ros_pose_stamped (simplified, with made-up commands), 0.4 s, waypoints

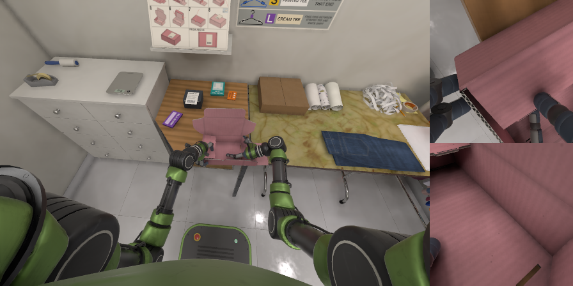R 594 -68 768, 54 65 -53, 82 -54 18, 120, tips 0 -68 146, 12 70 146, -12 67 147. L 497 78 804, 29 -23 -93, 83 -42 37, 62, tips 0 40 146, 12 -44 147, -12 -35 147. Base. Camera 99 6 1543, 55 5 -84, 9 -100 0
right_pose: {position: {x: 0.5936, y: -0.0684, z: 0.7679}, orientation: {x: -0.748, y: -0.451, z: -0.460, w: 0.159}}
right_gripper: {position: 0.1195}
right_thumb: {thumb_x: 0.0000, thumb_y: -0.0678, thumb_z: 0.1459}
right_index: {index_x: 0.0115, index_y: 0.0705, index_z: 0.1457}
right_middle: {middle_x: -0.0115, middle_y: 0.0672, middle_z: 0.1467}
left_pose: {position: {x: 0.4974, y: 0.0776, z: 0.8037}, orientation: {x: 0.839, y: 0.509, z: 0.067, w: 0.180}}
left_gripper: {position: 0.0621}
left_thumb: {thumb_x: 0.0000, thumb_y: 0.0397, thumb_z: 0.1457}
left_index: {index_x: 0.0115, index_y: -0.0438, index_z: 0.1466}
left_middle: {middle_x: -0.0115, middle_y: -0.0353, middle_z: 0.1469}
base: {forward: 0.0000, left: 0.0000, turn_left: 0.000}

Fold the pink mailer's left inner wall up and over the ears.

right_pose: {position: {x: 0.5913, y: -0.0690, z: 0.7570}, orientation: {x: -0.749, y: -0.460, z: -0.456, w: 0.137}}
right_gripper: {position: 0.1182}
right_thumb: {thumb_x: 0.0000, thumb_y: -0.0688, thumb_z: 0.1458}
right_index: {index_x: 0.0115, index_y: 0.0668, index_z: 0.1470}
right_middle: {middle_x: -0.0115, middle_y: 0.0671, middle_z: 0.1468}
left_pose: {position: {x: 0.4997, y: 0.0853, z: 0.7979}, orientation: {x: 0.885, y: 0.437, z: 0.138, w: 0.087}}
left_gripper: {position: 0.0689}
left_thumb: {thumb_x: 0.0000, thumb_y: 0.0455, thumb_z: 0.1457}
left_index: {index_x: 0.0115, index_y: -0.0443, index_z: 0.1466}
left_middle: {middle_x: -0.0115, middle_y: -0.0395, middle_z: 0.1470}
base: {forward: 0.0001, left: -0.0002, turn_left: 0.000}
